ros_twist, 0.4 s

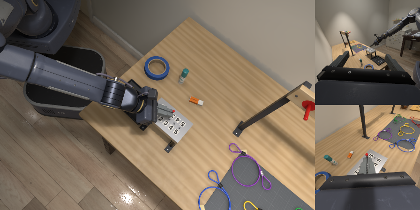R 587 -466 177, 83 6 -55, 7 -100 0, 2. L 404 96 389, 35 -93 -7, -92 -33 -23, 110. Camera 465 -758 899, 10 40 -91, 99 7 14

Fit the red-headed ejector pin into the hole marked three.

right_twist: {linear: {x: 0.003, y: 0.001, z: -0.006}, angular: {x: 0.00, y: 0.00, z: 0.00}}
right_gripper: {position: 0.000}
left_twist: {linear: {x: 0.000, y: 0.000, z: 0.000}, angular: {x: 0.00, y: 0.00, z: 0.00}}
left_gripper: {position: 0.110}
